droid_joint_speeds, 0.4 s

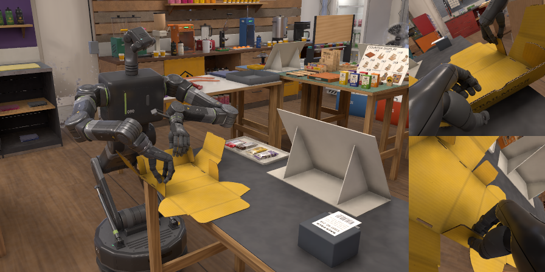R joints 89 25 -64 48 99 -77 -69, 670 -156 59, 14 -1 -99, 9 100 0, 0, tips 17 39 124, 21 51 126, 4 54 125, -12 47 120, -28 49 109. L joints 70 33 -74 132 18 -81 86, 456 0 56, 25 -34 -90, -94 11 -31, 38, tips 15 -20 124, 21 -73 125, 4 -73 125, -12 -74 122, -27 -76 109. Torso joints 187. Base. Camera 1794 -678 643, -80 50 -32, 53 84 -2

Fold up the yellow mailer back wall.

[0.00, 0.00, 0.00, 0.00, 0.00, 0.00, 0.00, 1.00, -0.002, 0.000, 0.000, 0.000, 0.000, 0.000, 0.000, 0.000, 0.000, 0.000, 0.000, 0.000, 0.000, 0.000, 0.000, 0.00, 0.00, 0.00, 0.00, -0.01, 0.00, 0.00, 0.71, 0.000, -0.013, 0.000, 0.000, 0.013, 0.000, 0.000, 0.012, 0.000, 0.000, 0.015, 0.000, 0.000, 0.012, 0.000, 0.000, 0.000, 0.000, 0.000]
